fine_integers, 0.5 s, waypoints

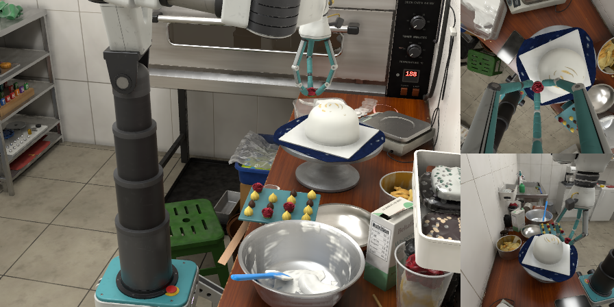R 484 52 1040, 0 -1 -100, 18 -98 1, 22, tips 0 -16 199, 15 9 199, -16 9 200. Base. Camera 475 -1476 1628, -12 88 -46, 99 13 -1
48371,5195,104048,31204,2814,-4,2206,0,-1616,19932,1524,937,19939,-1583,905,19951,0,0,0

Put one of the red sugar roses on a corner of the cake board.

50165,11795,96481,31245,3062,92,710,0,-1287,19838,1105,661,19793,-1099,698,19780,-4,56,2
